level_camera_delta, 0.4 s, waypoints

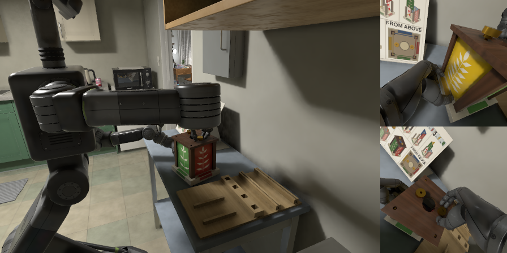R 33 349 818, 0 100 -1, 75 1 66, 32, tips 15 23 124, 24 71 125, 6 71 125, -10 41 65, -21 39 59. L -30 502 915, 44 64 -63, -82 1 -57, 38, tips 17 -10 124, 16 -83 126, 6 -44 73, -10 -40 65, -21 -39 58. Base. Camera 540, -1 35 94, 100 2 0

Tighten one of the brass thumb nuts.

R500500500501432501492t500506500i500494500m500495500r500500500l500500500 L499504499500499501502t498501500i499500500m500500498r500500500l500500500 B500500500
